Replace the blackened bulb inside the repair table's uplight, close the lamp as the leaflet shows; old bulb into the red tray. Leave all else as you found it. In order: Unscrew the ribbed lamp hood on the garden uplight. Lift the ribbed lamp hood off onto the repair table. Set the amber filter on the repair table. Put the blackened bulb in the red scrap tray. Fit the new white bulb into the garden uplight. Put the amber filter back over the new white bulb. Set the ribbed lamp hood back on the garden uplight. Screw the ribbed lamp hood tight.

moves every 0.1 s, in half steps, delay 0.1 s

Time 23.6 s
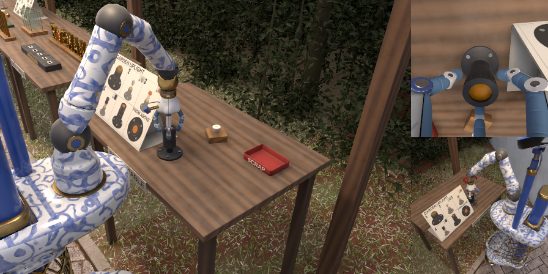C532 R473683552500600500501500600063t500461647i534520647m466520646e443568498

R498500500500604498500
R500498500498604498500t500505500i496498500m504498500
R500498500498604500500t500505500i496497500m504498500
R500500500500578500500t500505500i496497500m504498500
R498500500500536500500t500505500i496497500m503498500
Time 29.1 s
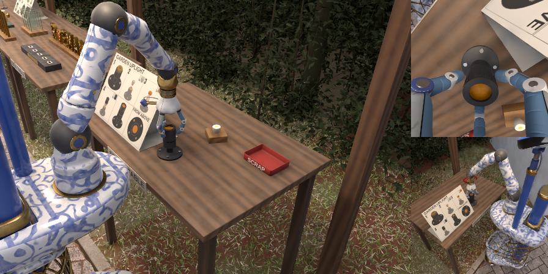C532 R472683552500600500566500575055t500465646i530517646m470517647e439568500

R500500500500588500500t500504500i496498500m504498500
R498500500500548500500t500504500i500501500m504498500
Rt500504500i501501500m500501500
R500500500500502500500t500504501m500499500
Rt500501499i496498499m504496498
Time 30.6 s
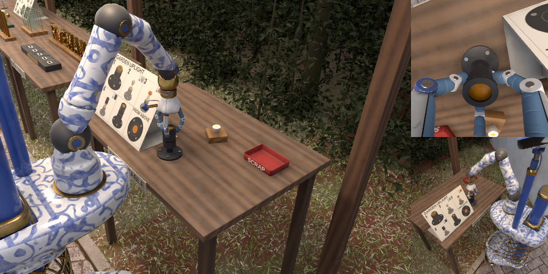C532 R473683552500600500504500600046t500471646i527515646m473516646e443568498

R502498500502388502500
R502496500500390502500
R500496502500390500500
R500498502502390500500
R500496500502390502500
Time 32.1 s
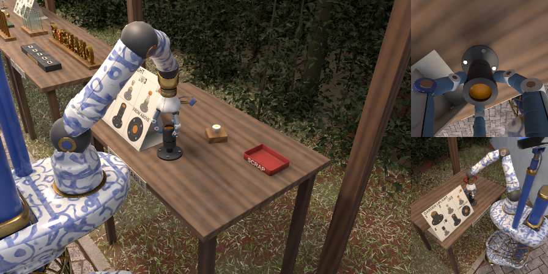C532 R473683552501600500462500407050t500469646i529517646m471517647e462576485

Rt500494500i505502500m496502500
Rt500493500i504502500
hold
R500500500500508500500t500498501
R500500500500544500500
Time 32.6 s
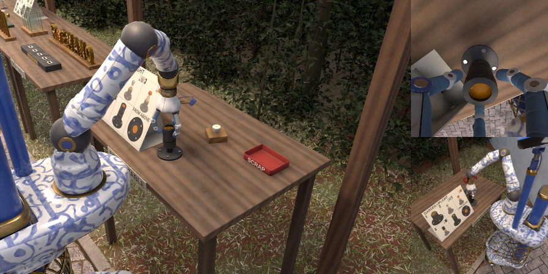C532 R473683552500600500460500408062t500461646i533519646m467519647e461576485

R500500498500582500500
R500498498498600500500
R500498498498604500500
R500500500500604500500t500499500
R500500498500606500500
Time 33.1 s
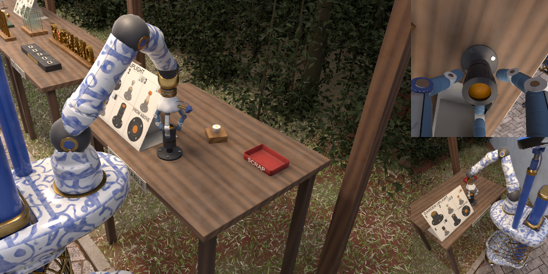C532 R473683552500600500404500471062t500462647i534519646m467519647e454572490

R500500498498606500500
R500500498498604500500
R500500500498604500500
R500500498498604498500
R500500498498604498500
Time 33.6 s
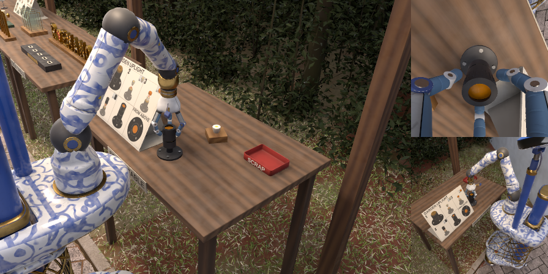C532 R473683552500600500422500563062t500461647i534519646m467519647e447569494

R500500498498604500500
R500498500500604500500
R500500500500604498500
R498500500498604498500
R498500500498604500500t500503500i498499500m503498500
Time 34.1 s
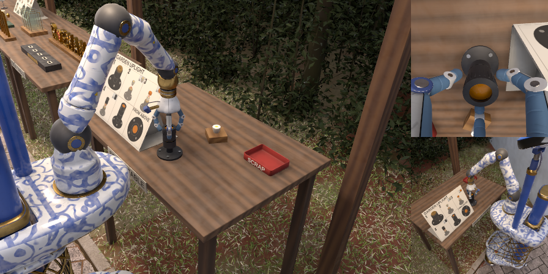C532 R473683551500600500499500600062t500461647i534519646m467519647e443568497

R498500500500604500500t500506500i496498500m505497500
R500500500500604498500
R500500500498604498500t500506500i496498500m505497500
R498500502500598500500t500506500i496498500m505497500
R498500500500562500500t500506500i496498500m501499500
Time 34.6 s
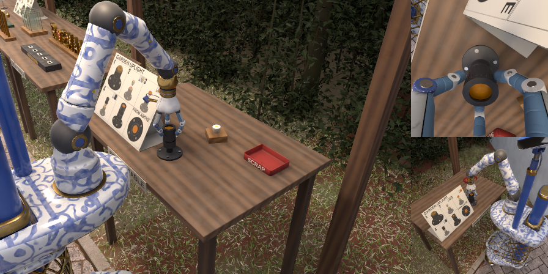C532 R472683552500600500581500558051t500468647i530517646m471517647e438568501

R500498498500524500500t500501499i499500500m502499499
Rt500508497i489494496m512492495
Rt500516494i479488491m523486490
R500500500500494500500t500522491i472484486m529483485
R500498500500476500500
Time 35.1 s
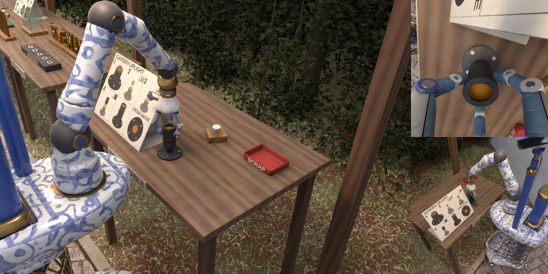C532 R472683552500600500591500542046t500471646i528516646m473516646e437567502

R502498500500452500500
R502498500500424500500e517502486
R502498500502402500500m528485486
R502498500502392502500
R502498500500390502500
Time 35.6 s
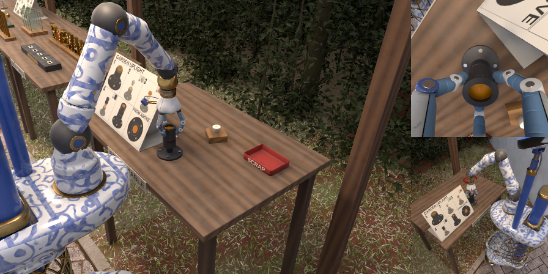C532 R473683552500600500548500588045t500471646i528516646m473515646e440568499

R502498500500390500500
R502496500502390500500
R500496500502390502500
R500498500500390502500
R500498500500390502500
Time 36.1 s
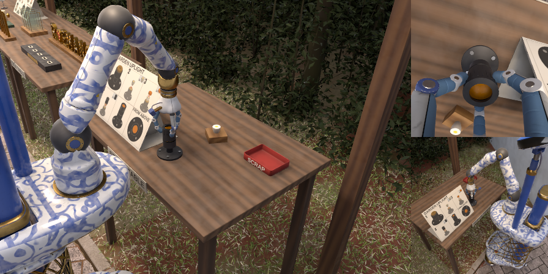C532 R473683552500600500451500587045t500471646i528516646m473515646e445569496

R500496500502390502500
R500496500502388500500
R500496502502388500500
R500496502500390502500
R500496500500390502500
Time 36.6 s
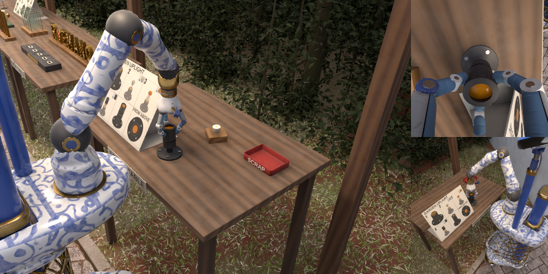C532 R473683552500600500400500502045t500471646i528516646m473515646e451571492

R498496500502390500500
R498496500502390500500t500516494i479489491m522489491
R498496500500390502500t500505499i492496498m508496498
R498496500500398502500t500499500i501500500m500501500
R500496500502436500500t500499500i501500500m499501500
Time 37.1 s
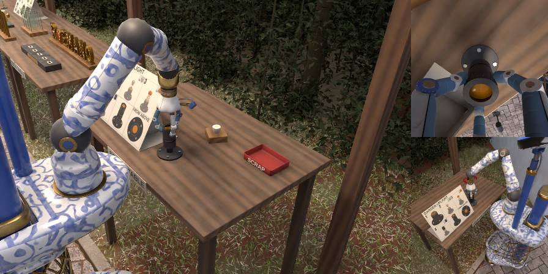C532 R473683552500600500445500416047t500471647i528517647m472516647e459575487

R500498500502476500500t500499499i502501499m499501499
Rt500498499m499501499
Rt500493500i505503500m496502500
Rt500492501m495503500
Ri503502501m496502500
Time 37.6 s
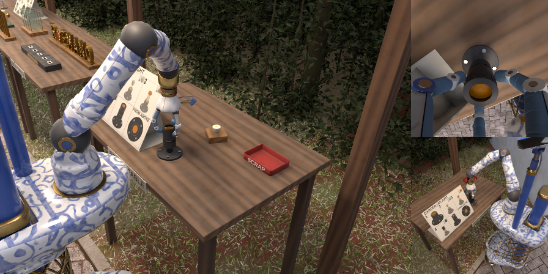C532 R473683552500600500462500407056t500465646i532518646m469518647e461576485

R500498500500502500500m498501500
R500498498498532500500t500499500
R500500498498572500500
R500500498498598500500
R500500498500604500500
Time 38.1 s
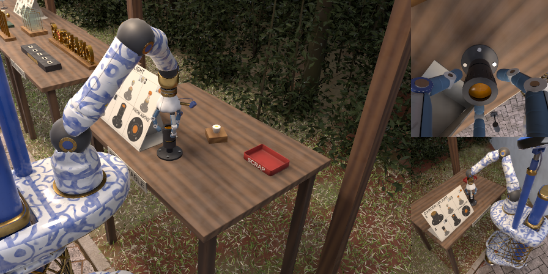C532 R473682552500600500433500426063t500461647i534520647m466519647e459575486

R500500498500604498500
R500500498498604500500
R500500500498604500500
R502500500498604500500
R500500498498604500500
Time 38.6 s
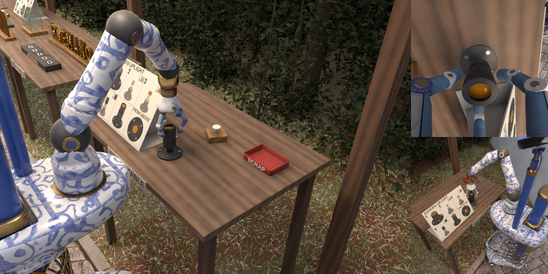C532 R473683552500600500401500513063t500461647i534520647m466519647e451571491

R500498498498604498500
R500500498498606498500
R500500500500606500500
R500500498500604500500
R498500498498604500500
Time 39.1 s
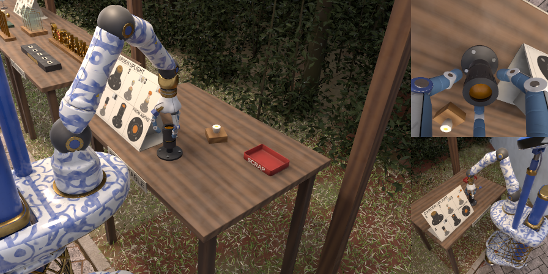C532 R473682552500600500456500590063t500461647i534520647m466519647e445569495

R498500500498604500500
R498498502498604498500t500502500i499499500m501500500
R500498500498604498500t500505500i495497500m505498500
R500500500500606498500t500505500
R500500500500606500500t500505500i495497500m505497500
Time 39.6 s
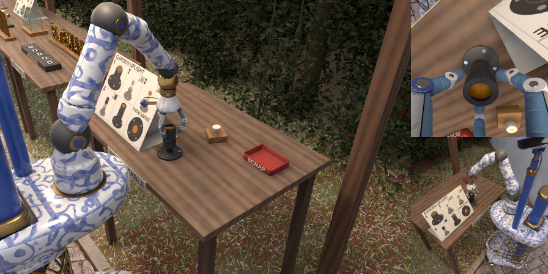C532 R473682552500600500557500582055t500465647i530518647m469518647e439568500

R498500500500602500500t500505500i495497500m504497500
R498500500500574500500t500505500i499500500m504497500
R500500500500532500500t500505500m501500500
Rt500501499i497499499m502499499
Rt500509497i486492495m513492495
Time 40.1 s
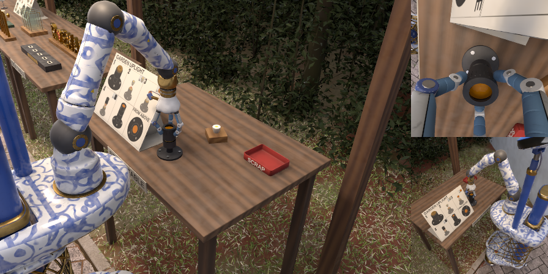C532 R472682552500600500591500542048t500470646i528516647m472516647e437567501

Rt500517493i476486489m523486490
R500500500500484500500t500523490i471484485m528483485
R500498500500462500500t500522491m528485486e512500491
R502498500500432500500i472485486
R502498498500406500500i473484486
R502498500502392500500
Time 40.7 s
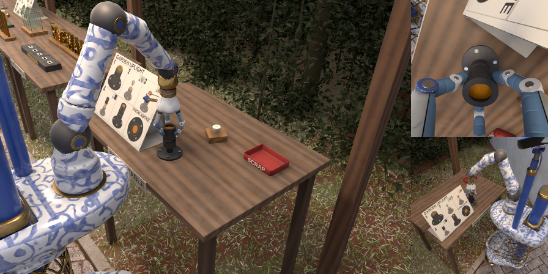C532 R472683552500600500569500572045t500471646i527515646m473515646e439568500

R502498500502390502500
R502498500500390502500
R502498500500390500500
R502496500502390500500
R502496500502390502500
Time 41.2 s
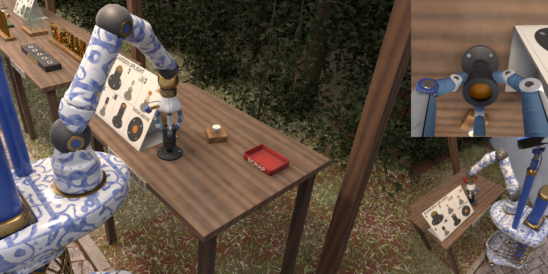C532 R473683552500600500475500597045t500471646i527515646m473516646e444568497

R500498500500390502500
R500496502500390500500
R500496502502388500500
R500496500502388502500
R500494500502390502500
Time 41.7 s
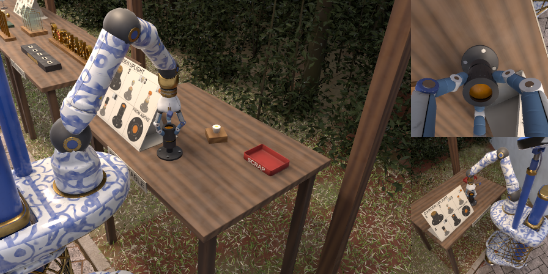C532 R473683552500600500402500519045t500472646i527515646m473516646e451570492

R500494500500390502500
R498492500500390500500
R498492500502390500500
R498490500502390502500
R500490500502392502500
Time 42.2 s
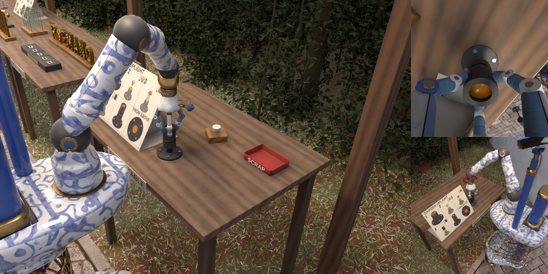C532 R473682552500600500425500433045t500471646i527515646m473515646e456573488

R500490500502422500500
R498494498500466500500
R498500500
hold
hold
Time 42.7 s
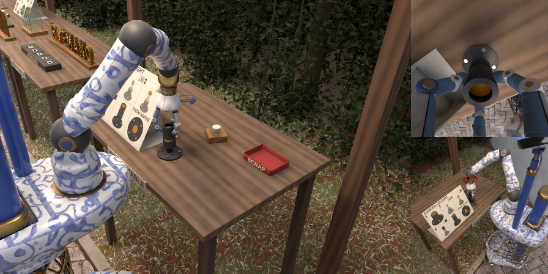C532 R473681552500600500462500407045t500472646i527515646m473516646e461575485

R500496500i472485486m528485486
R500492500
R500484500
R500474500e499498488
R500462500e504500479
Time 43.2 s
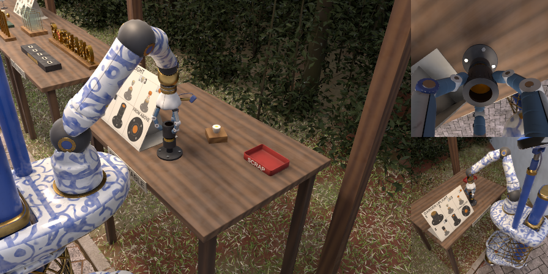C532 R473678552500600500462500407045t500472646i527515646m473516646e460575483

R500452500e505498474
R503458493e503498475
R509474484500502500500e504500472
R518490469500504500500e510506463
R527498455500506500500e515510454
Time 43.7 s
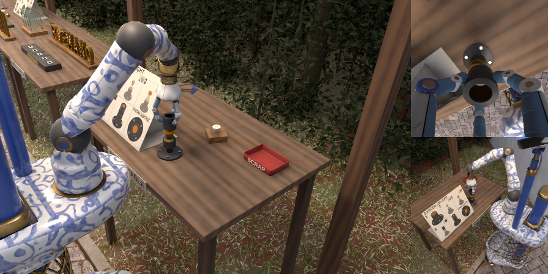C532 R474670550500600500461500408045t500472646i527515646m473516646e461574478

R534508441500508502500e518514443
R537516435500508500500e517518439
R540526430500508500500
R540538430500508500500
R537552435498508500500
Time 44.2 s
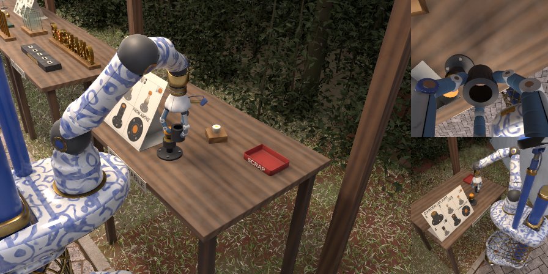C532 R484674533500600501455500411045t500472646i527515646m473516646e465578463

R532562442498508500500
R525576454500508500500
R516590468500508498500
R509580484500508498500i471486486
R503554495500508500500
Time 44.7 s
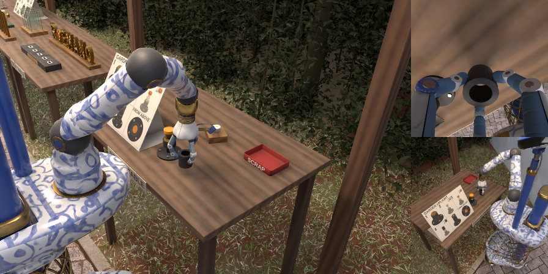C532 R491694521500600500448500415045t500472646i527515646m473516646e470584457

R500530498500506500500
R500518500500504498500t500518492i474487488m526487487
R500512502t500508497i488494496m512494496
R500506500500502500500t500499500i500500501m500500501
R500502500t500499500i501500500m499500500
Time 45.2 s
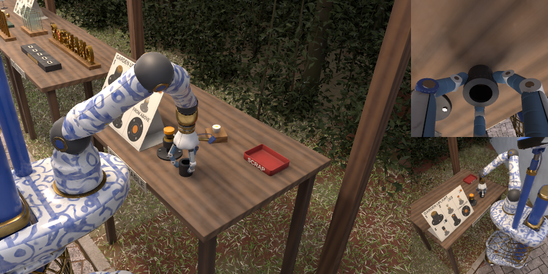C532 R491701521500600500445500417046t500471646i528516646m472516646e474587460

Rt500499500i501501500m499501500
Rt500498500i501501499m499501499
Rt500496500i503502500m497502500
Rt500490500i508504500m492504500
Ri507504500m494503500
Ri504502500m496502500
